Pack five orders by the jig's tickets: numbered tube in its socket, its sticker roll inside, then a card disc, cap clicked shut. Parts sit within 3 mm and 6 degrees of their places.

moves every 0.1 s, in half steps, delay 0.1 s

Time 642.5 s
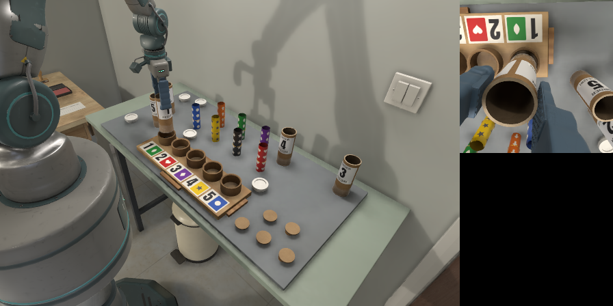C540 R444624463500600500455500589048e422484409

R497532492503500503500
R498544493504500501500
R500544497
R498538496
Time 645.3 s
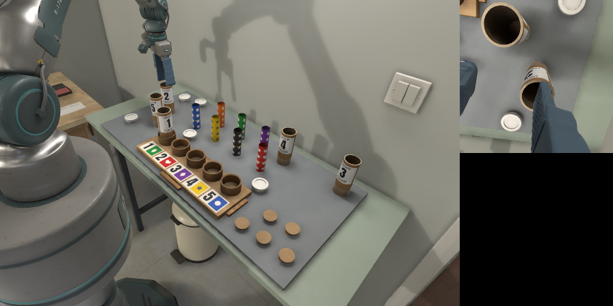C540 R435627516500600499439501579064e419509438

R493500534503496500500
R498496511
hold
hold
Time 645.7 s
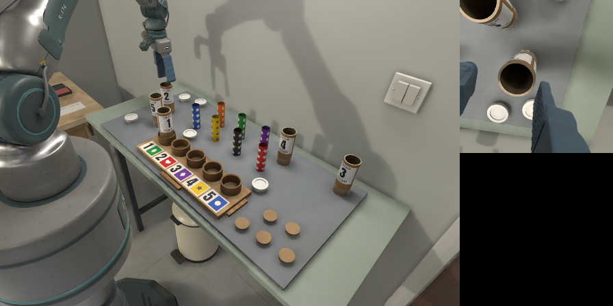C540 R435627519500600500438500578064e418512440

hold
R497516497
R494536497
R496548496
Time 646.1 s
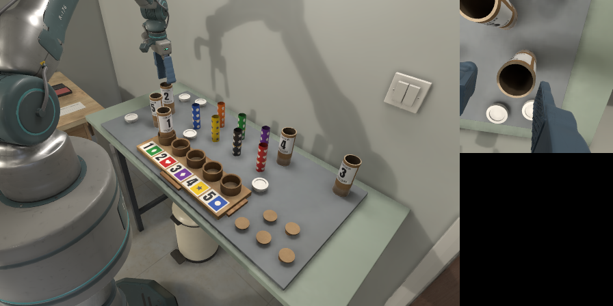C540 R434633520500600500438500578064e418514441

R500548497
R501540496
R501530496
R500514494
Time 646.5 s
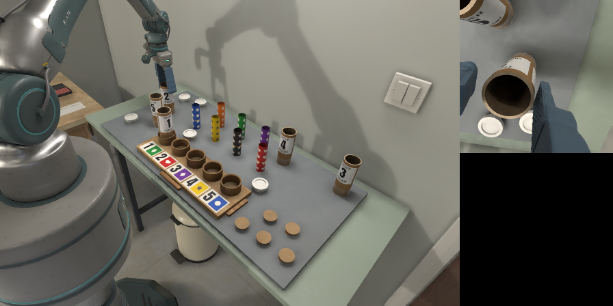C540 R434641519500600500438500578064e419519444

hold
hold
hold
R500498497500500500481
hold
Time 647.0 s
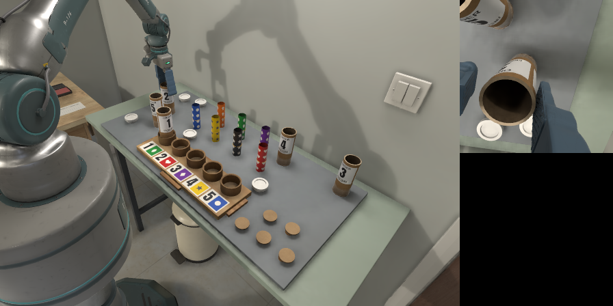C540 R434641519500600500438500578064e419519444

hold
hold
R498492496
R498470496
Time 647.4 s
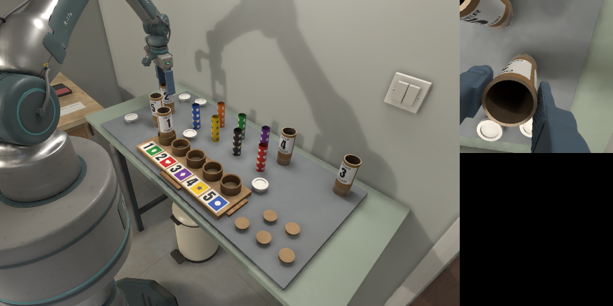C540 R434641519500600500438500579049e419519444

R500442494500500500495
R502414489
R505398480500500500500
R507394469
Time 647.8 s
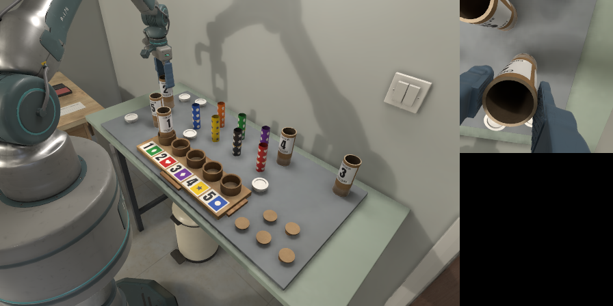C540 R435625517500600500438500578048e418509438

R511398459
R516408444
R520416434
R524428421
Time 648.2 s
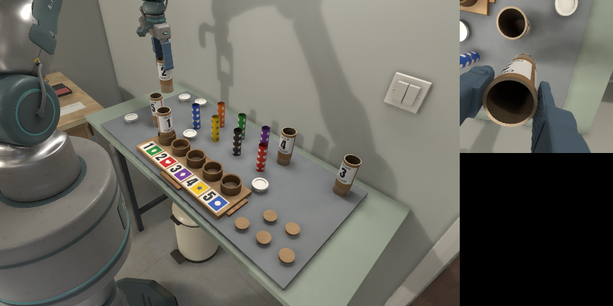C540 R438608508500600501438500579048e418495425

R527440413
R529454404
R532466401
R533478397
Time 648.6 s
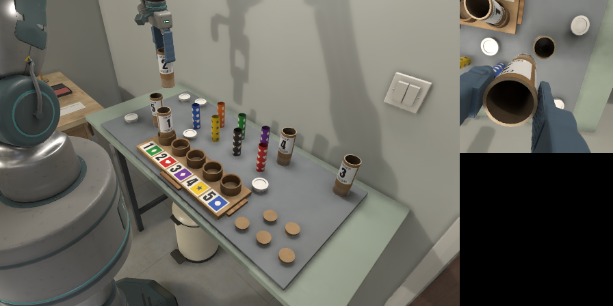C540 R445596487500600501438499578048e418483409

R533486394
R532498396
R532510398
R531526406
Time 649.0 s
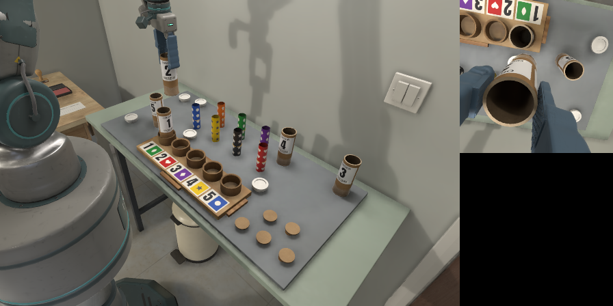C540 R451595468500600501438499578048e419476395

R528542414
R522562430
R516576444
R510584460
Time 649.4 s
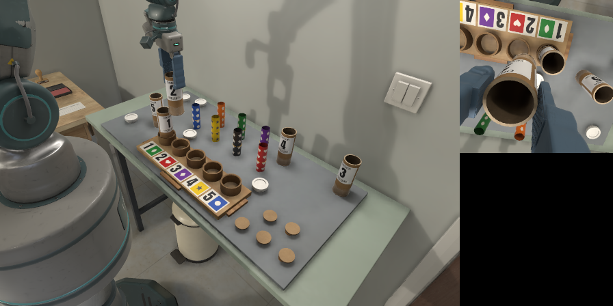C540 R457606452500600500438500578048e422476393

R506582473
R502568486
R501546493
R498522496
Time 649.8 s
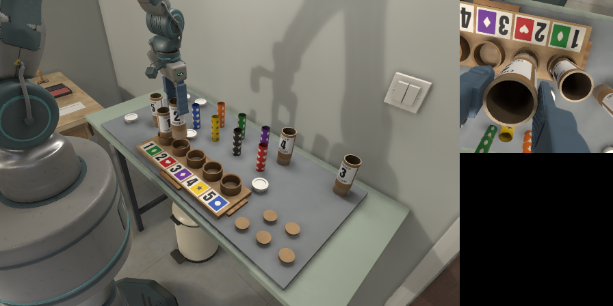C540 R458623447500600500438500578048e428481401

hold
hold
hold
R500514497
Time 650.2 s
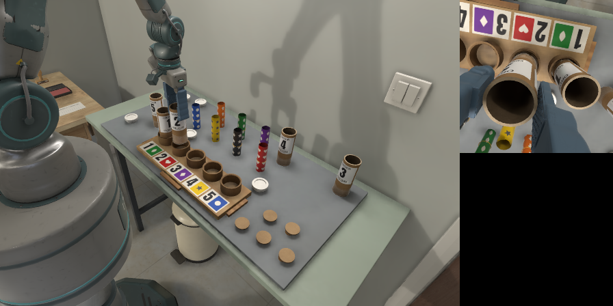C540 R458624447500600500438500578048e429482401

R498534496
R498544496
R498544496
R498536496503500500500
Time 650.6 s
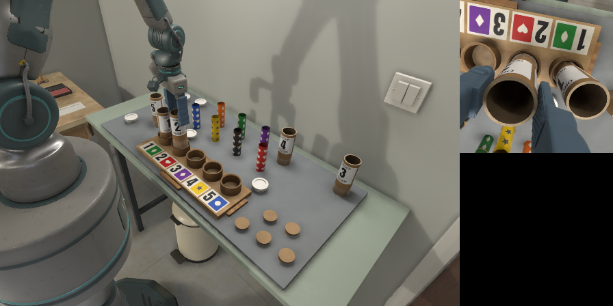C540 R458633447500600500438500578048e432486407

R500526497
R500512497
hold
hold
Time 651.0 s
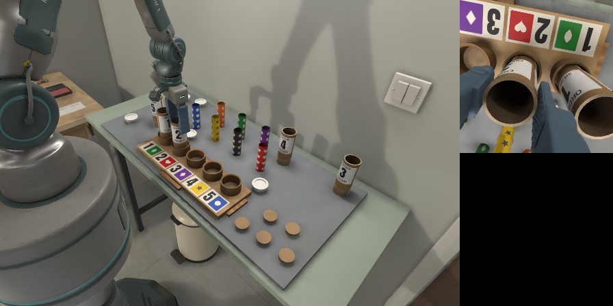C540 R458637447500600501438499579048e434488409

R498498496500500500516
hold
hold
hold
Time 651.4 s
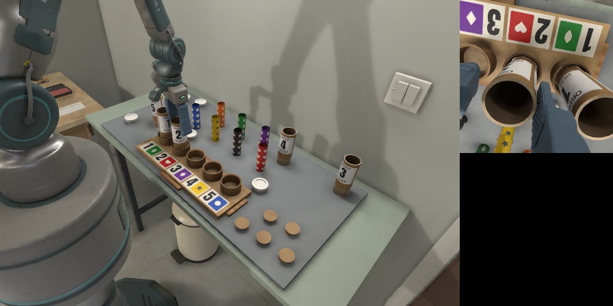C540 R458637447500600501438500579064e434488409

R499484499
R497458500
R497440500
R499436499
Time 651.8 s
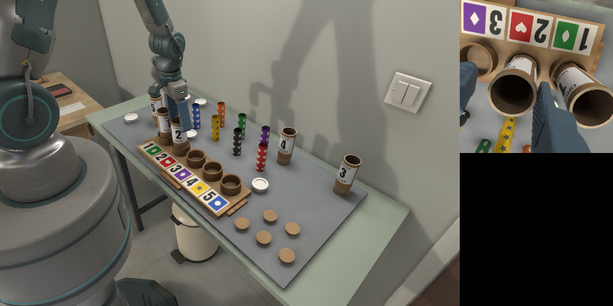C540 R457628447500600501438500579064e431484404

R513446495
R534458490501500499500
R562472481503500497500
R584482474503500497500
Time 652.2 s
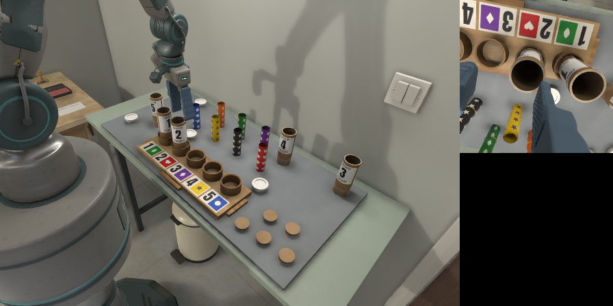C540 R465621445501600502438499578064e430481398

R598490468503500494500
R604496468503500494500
R602500470503500494500
R602502470503500494500
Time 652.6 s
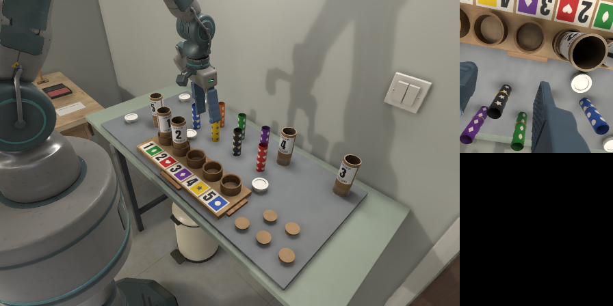C540 R487620439504600504438499578064e440483394

R602504470504500493500
R604504468504500493500
R604504468503500494500
R602504470503500494500
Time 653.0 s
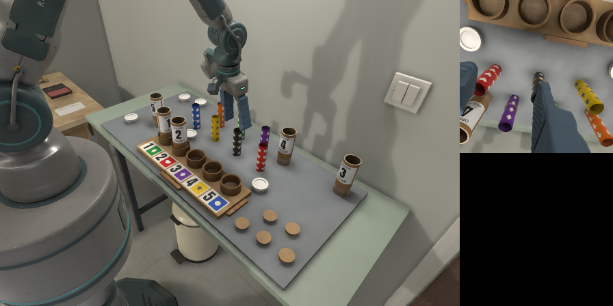C540 R512622432507600507438499578064e451487391

R602506470504500493500
R602506470504500493500
R602506470504500493500
R602504472504500493500
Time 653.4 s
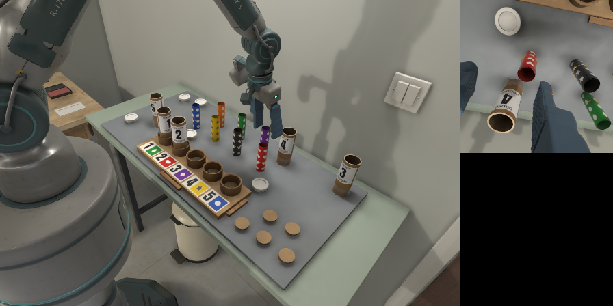C540 R534623425511599510438499578064e462494388

R602504472
R601504471503500494500
R602506470504502493500
R602504470504502493500
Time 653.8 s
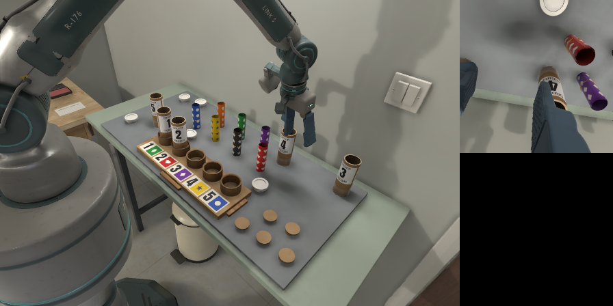C540 R554624420514598512438500578064e473503385

R601504471504500493500
R602504472504500493500
R600504473504500493500
R593504474
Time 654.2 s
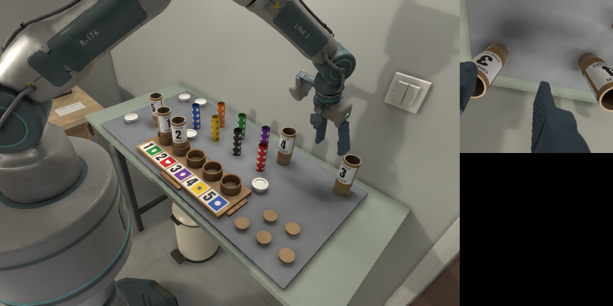C540 R576626413517597514438500578064e484516381

R577502479503500494500
R558500485
R532498489
R511498497
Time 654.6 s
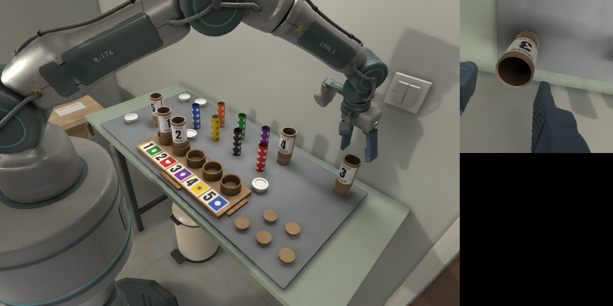C540 R590627409519597516438500578064e491527379

R500496500501500499500
R497496503
hold
R496508504
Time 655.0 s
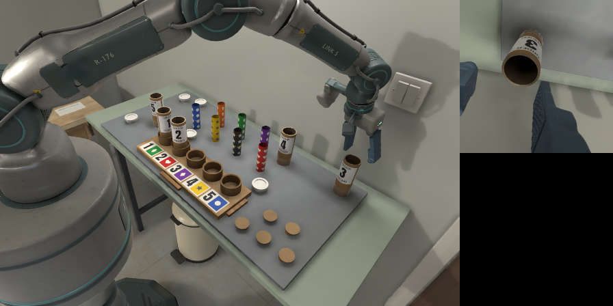C540 R590627409520597516438499578064e491527379

R495524506
R495540506
R494548503
R497546500
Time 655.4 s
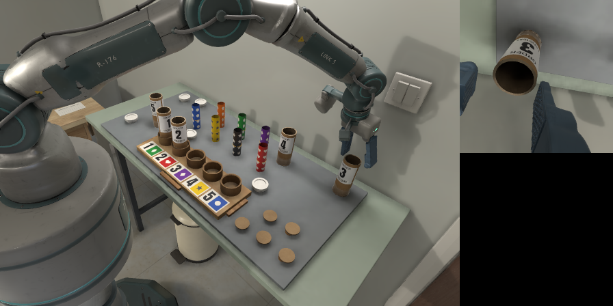C540 R590635410520597516438500578064e493531379

R500538497
R500522497
R497508497
hold
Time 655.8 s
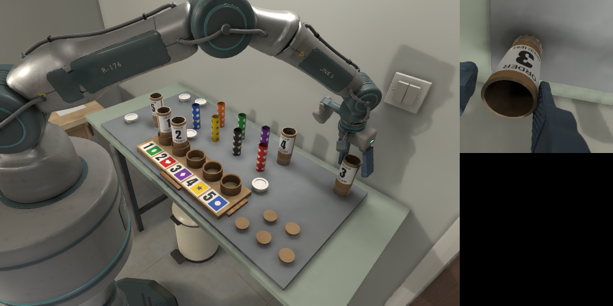C540 R590641410520597516438499578064e494535379

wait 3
R496496502
R494496503
R496496504
hold
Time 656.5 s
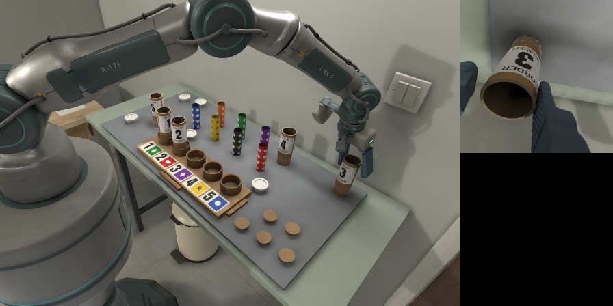C540 R590641410520597516438500578064e494534380

hold
hold
R494496500500500500481
hold
hold
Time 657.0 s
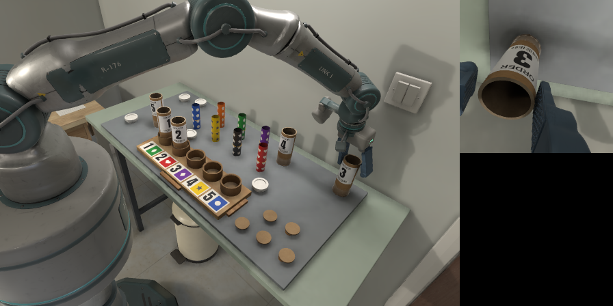C540 R590641410520597516438499578053e494534380

hold
R497494500
R493472502
R486444503501502499495
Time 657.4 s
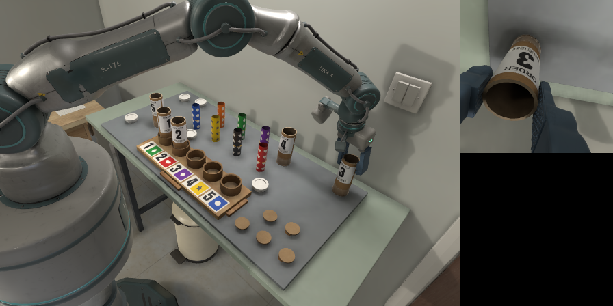C540 R589640410519597516438499578049e493533380

R465424505500506500500
R444418508500512500500
R424424514500516500500
R409436516499518501500
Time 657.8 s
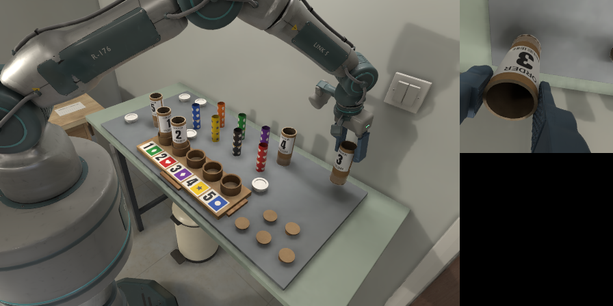C540 R581625412521596516443499582049e484515380

R399450518499520501500
R393458518500520503500
R387466518500520503500
R387472518500522503500
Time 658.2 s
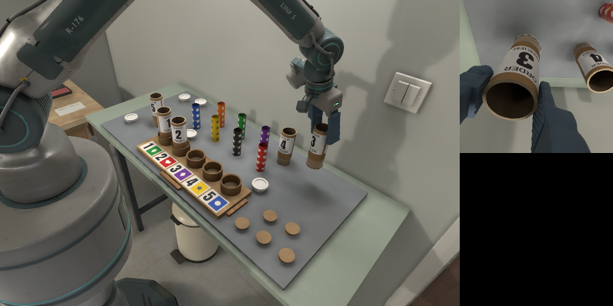C540 R560615415523596512456499590049e468497382

R386478520500522503500
R386482520500522503500
R386486520500522503500
R387488518500524503500
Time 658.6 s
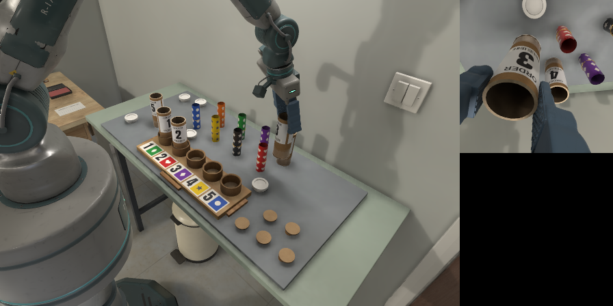C540 R533611420524597509473498596049e452485383

R387492518500524503500
R387494518500522500500
R385496518500522500500
R385498518501522501500
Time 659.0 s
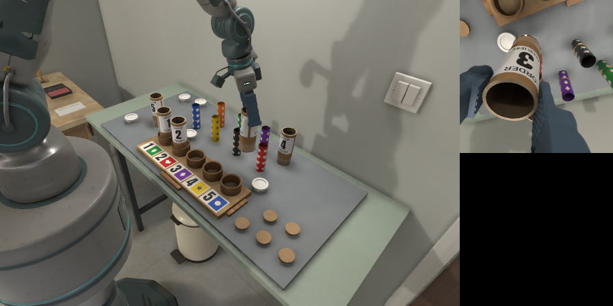C540 R512610424525597505488498599049e438478384

R387504518500522503500
R390512518500522503500
R397524516501522501500
R408536513501520501500
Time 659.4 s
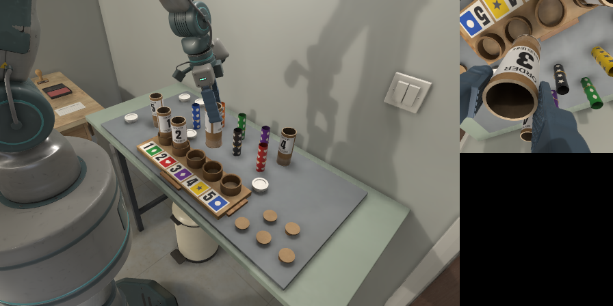C540 R488611428525597501504497600049e428475386

R438542508501512501500
R468542503500506503500
R487526499
R496508499
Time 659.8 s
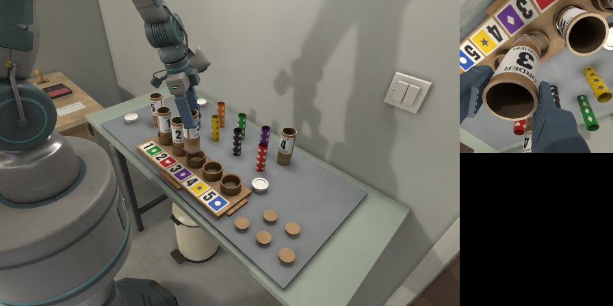C540 R477621430524597499513497599049e429478391

hold
hold
hold
hold
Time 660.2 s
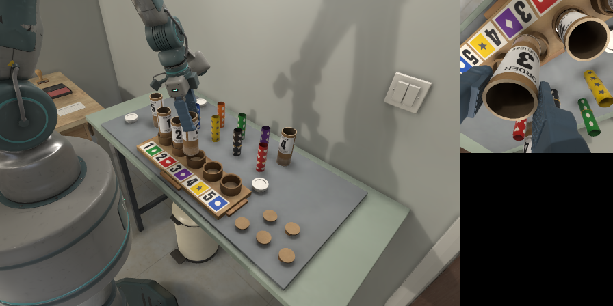C540 R476621431524597500513497599049e429478391

R501498496
R503498494
hold
R500498497
hold
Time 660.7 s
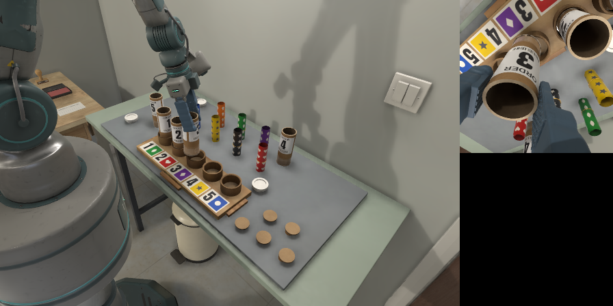C540 R477621430524597500513497599049e429478391

hold
R507506510501500499500
R512516519503500497500
R509528517
R503534506
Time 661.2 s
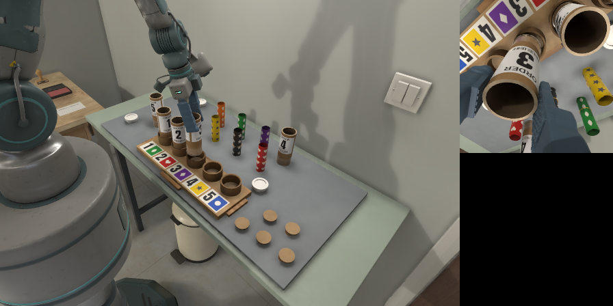C540 R479625433525597500513496599049e432480395

R500542500501500499500
R500546497
R499540499
R497530497
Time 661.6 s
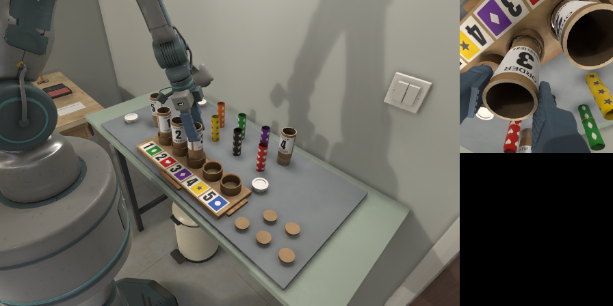C540 R479634434526597501513496599049e437485402

R497516497
hold
hold
R498500496500500500515
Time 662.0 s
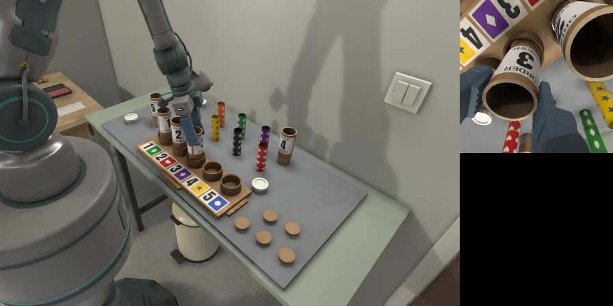C540 R479636434526597501512496599049e438487404

hold
hold
R500496497
R500492497
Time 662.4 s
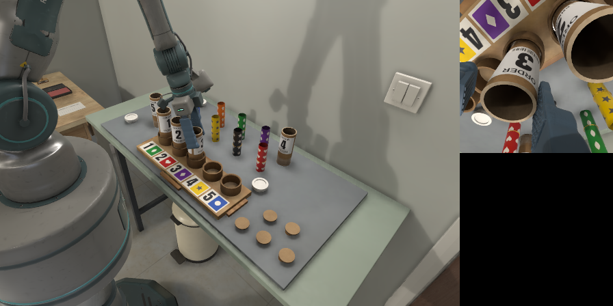C540 R479636434526597500513496599064e438487404

R500472500
R501446501
R507426501501496501500
R521422501502492504500
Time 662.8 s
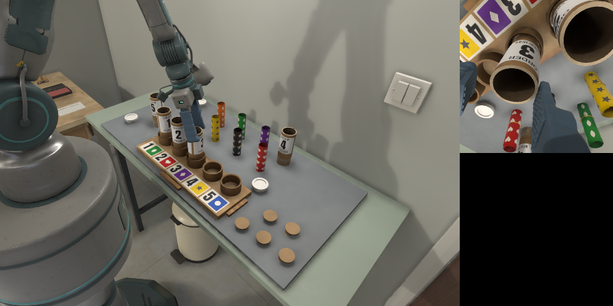C540 R480627434526597501511496599064e433481397

R545436504500484506500
R567458508499478507500
R584482510499472510500
R595500512498466511500
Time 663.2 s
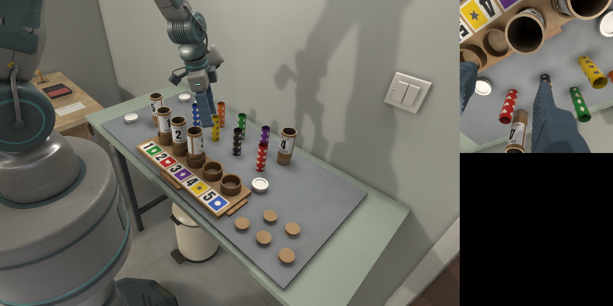C540 R496617436519598505494497600064e437480392

R598512512496464510500
R598518512497464509500
R599518511497466509500
R599518511496466510500
